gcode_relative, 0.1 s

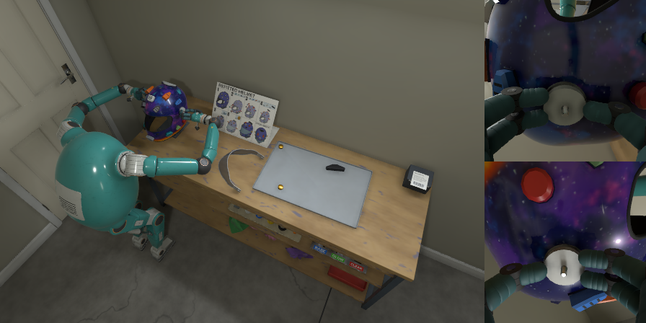R 564 -134 994, 2 100 -2, -92 3 39, 29, tips 0 -26 131, 12 20 131, -12 21 132. L 565 121 996, 0 -100 -2, 0 2 -100, 31, tips 0 25 130, 12 -23 131, -12 -23 132. Base. Camera -420 -1156 2211, 52 33 -79, 48 -87 -5

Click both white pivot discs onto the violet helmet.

T1 G91 G1 X0.0 Y0.0 Z0.0 A0.0 B0.0 C0.0 S35.3
T1 M100 (thumb) 0.0 -1.3 -0.1
T1 M100 (index) 0.0 1.4 0.0
T1 M100 (middle) 0.0 2.0 0.1
T2 G91 G1 X0.0 Y0.0 Z0.0 A0.0 B0.0 C0.0 S36.4
T2 M100 (thumb) 0.0 1.6 0.0
T2 M100 (index) 0.0 -2.0 0.1
T2 M100 (middle) 0.0 -1.7 0.3
